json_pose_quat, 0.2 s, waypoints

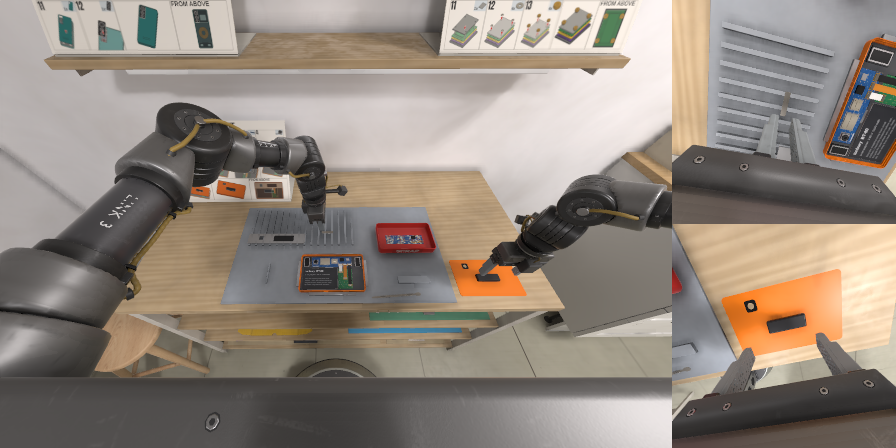R 414 -471 80, 0 0 -100, 1 -100 0, 86. L 598 48 63, 1 -11 -99, -100 0 -1, 17. Base. Head 0 52. Camera 125 0 670, 61 0 -79, 0 -100 0
{"right": {"position": [0.414, -0.471, 0.080], "rotation": [0.002, 1.000, 0.004, -0.001], "gripper": 0.086}, "left": {"position": [0.598, 0.048, 0.063], "rotation": [0.034, 0.708, -0.705, 0.040], "gripper": 0.017}, "base": [0.000, 0.000, 0.000], "head": [0.000, 0.908]}

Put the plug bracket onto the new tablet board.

{"right": {"position": [0.414, -0.472, 0.080], "rotation": [0.001, 1.000, 0.004, -0.001]}, "left": {"position": [0.599, 0.033, 0.045], "rotation": [0.042, 0.707, -0.704, 0.048]}}
